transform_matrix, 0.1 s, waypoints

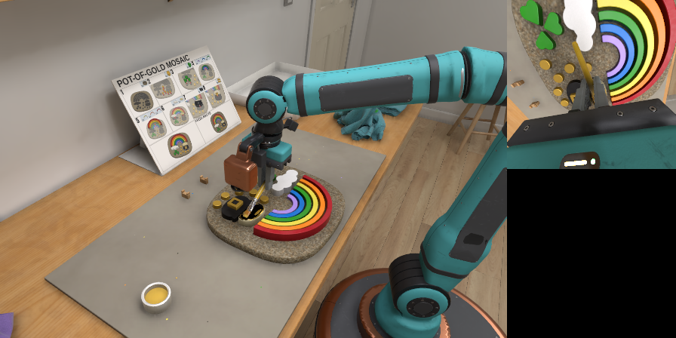R 403 272 101, 0 -3 -100, -96 -27 1, 10. Camera -124 783 645, 61 -55 -57, -65 -76 2
matrix: 0.270 -0.963 0.002 0.403 -0.963 -0.270 -0.025 0.272 0.025 0.005 -1.000 0.101; gripper: 0.010

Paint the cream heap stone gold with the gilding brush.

matrix: 0.266 -0.964 0.007 0.408 -0.964 -0.266 -0.019 0.274 0.020 -0.002 -1.000 0.101; gripper: 0.006
